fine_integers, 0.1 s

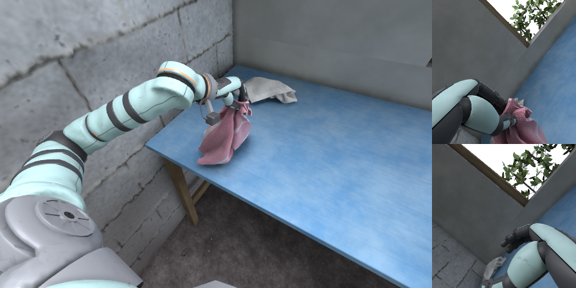R 433 -227 999, 17 97 17, 99 -17 0, 56, tips 13 5 104, 18 74 105, 3 73 105. L 511 264 1034, 38 -9 -92, -89 22 -40, 2, tips 15 -34 104, 18 -50 107, 5 -48 105. Base. Head 34 41. Camera 128 47 1365, 53 42 -74, 56 -83 -7
43326,-22747,99920,-11915,-10049,-14207,5620,1276,486,10389,1799,7406,10507,301,7326,10499,51084,26389,103402,-17593,22465,-4621,223,1516,-3401,10370,1777,-4996,10686,533,-4771,10510,0,0,0,5988,7213

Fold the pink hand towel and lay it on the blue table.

43327,-22750,99918,-11913,-10048,-14206,5663,1282,457,10389,1795,7424,10506,307,7270,10502,51413,25240,106183,-17255,22217,-5236,0,1961,-7172,7843,1536,-1712,8847,406,-3363,9693,4,2,0,5985,7214
